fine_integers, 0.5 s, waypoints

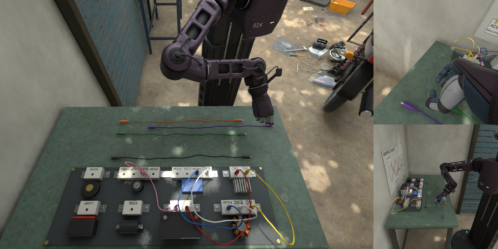R 423 -91 92, 13 40 -91, 95 -31 -1, 9, tips 15 24 90, 14 56 92, 5 36 62, -8 34 55, -18 33 50. Base. Camera 704 -507 636, -54 17 -83, 31 95 0
42286,-9143,9171,-22984,-16627,-5072,939,1485,2397,9025,1439,5558,9154,546,3632,6202,-798,3390,5515,-1781,3304,5043,0,0,0

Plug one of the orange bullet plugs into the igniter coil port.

42205,-9128,9156,-22983,-16629,-5081,951,1483,2356,9024,1480,5572,9195,546,3647,6166,-799,3390,5520,-1766,3314,5046,-4009,-5344,16
